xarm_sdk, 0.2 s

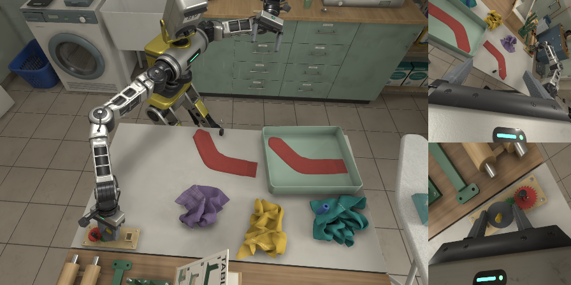R 224 -806 868, 2 -38 -93, -100 -7 1, 54. L 420 87 1202, 21 -79 -57, -74 -52 43, 110. Base. Camera 721 -891 1835, -30 53 -80, 87 48 -1
right.set_servo_cartesian([224.1, -806.3, 867.8, 179.5, -22.3, -85.9])
right.set_gripper_position(417)
left.set_servo_cartesian([420.0, 87.1, 1202.2, 142.9, -44.0, -27.4])
left.set_gripper_position(850)
base.move(0.0, 0.0, 0.0)

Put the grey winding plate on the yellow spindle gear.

right.set_servo_cartesian([224.3, -806.3, 868.0, 179.5, -22.3, -85.9])
right.set_gripper_position(527)
base.move(-0.2, 0.0, 0.0)
